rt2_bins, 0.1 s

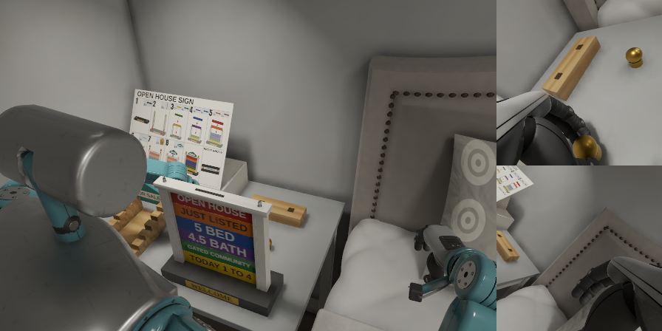R 537 -404 1037, 32 19 -93, 79 48 37, 49, tips 15 15 124, 24 78 125, 7 78 126. L 574 241 771, -15 -7 -99, -96 25 13, 24, tips 15 -26 124, 24 -65 125, 6 -65 124. Base. Camera -51 -478 1613, 63 55 -55, 63 -78 -6

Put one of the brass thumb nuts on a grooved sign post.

0 128 128 128 128 128 128 125 128 128 128 128 128 128 128 128 128 128 129 132 128 128 128 229 128 128 128 128 128 128 128 128 128 128 128 128
